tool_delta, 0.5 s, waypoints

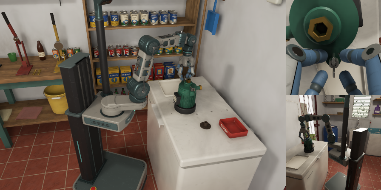R 290 704 1324, 1 100 0, -69 0 72, 35, tips 0 -26 158, 28 0 158, 0 28 157, -27 0 158. Base. Camera 927, 0 54 84, 100 -1 0

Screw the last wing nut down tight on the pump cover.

R500501509501500500483t500511500i491500500m500493500r509500500 B500500500
